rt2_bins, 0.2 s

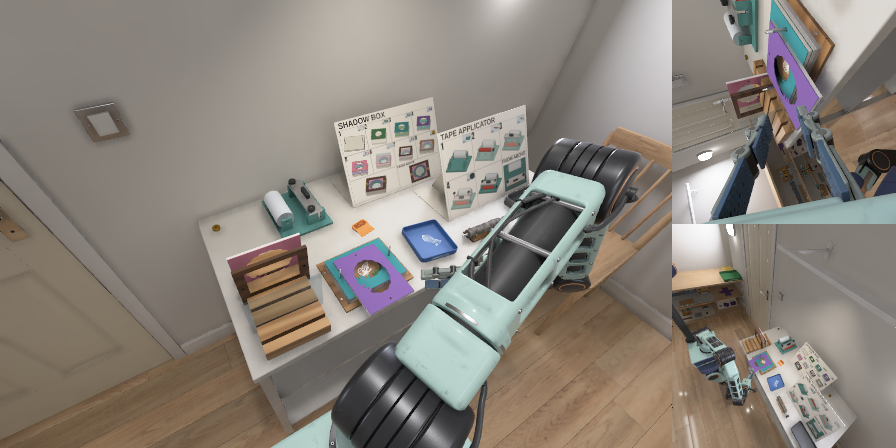R 263 -326 113, 61 68 -40, -22 -34 -91, 36. Base. Head -29 46. Camera -9 97 767, 61 -33 -72, -48 -88 0

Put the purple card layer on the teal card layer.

0 143 135 146 91 156 153 173 128 128 128 128 128
